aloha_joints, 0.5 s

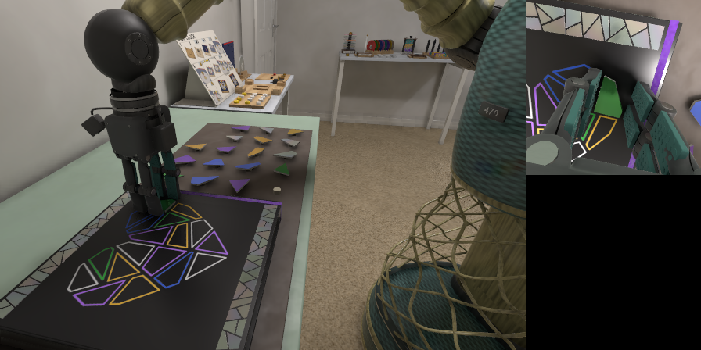R joints 121 1 37 75 -37 -59 70, 862 57 843, 0 1 -100, -47 -88 -1, 39. Torso joints 510. Camera 743 477 1110, -13 -86 -50, -99 15 0
[2.110, 0.025, 0.644, 1.304, -0.653, -1.021, 1.218, 0.35, 0.510]

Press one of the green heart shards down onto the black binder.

[2.161, -0.009, 0.586, 1.343, -0.729, -1.008, 1.277, 0.35, 0.510]
